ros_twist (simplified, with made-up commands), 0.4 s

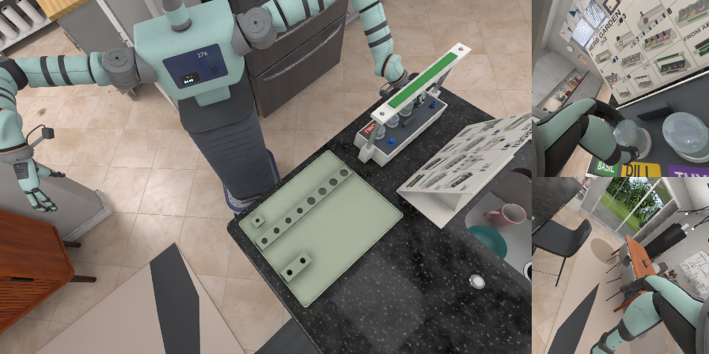R 415 -438 1315, 1 0 -100, 98 -18 1, 81, tips 13 -10 103, 18 89 104, 3 90 105. L 295 717 1033, 7 10 -99, -50 -86 -12, 36, tips 13 -14 104, 20 -63 105, 5 -61 105. Base. Camera 840 128 1904, -44 -1 -90, 25 96 -13

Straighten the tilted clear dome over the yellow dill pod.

right_twist: {linear: {x: 0.000, y: 0.000, z: 0.000}, angular: {x: 0.00, y: 0.00, z: 0.00}}
right_gripper: {position: 0.081}
right_thumb: {thumb_x: 0.000, thumb_y: 0.000, thumb_z: 0.000}
right_index: {index_x: 0.000, index_y: 0.000, index_z: 0.000}
right_middle: {middle_x: 0.000, middle_y: 0.000, middle_z: 0.000}
left_twist: {linear: {x: -0.003, y: 0.002, z: 0.003}, angular: {x: -0.06, y: -0.06, z: 0.00}}
left_gripper: {position: 0.021}
left_thumb: {thumb_x: 0.000, thumb_y: 0.000, thumb_z: 0.000}
left_index: {index_x: 0.000, index_y: 0.000, index_z: 0.000}
left_middle: {middle_x: 0.000, middle_y: 0.000, middle_z: 0.000}
cmd_vel: {linear: {x: 0.000, y: 0.000}, angular: {z: 0.000}}
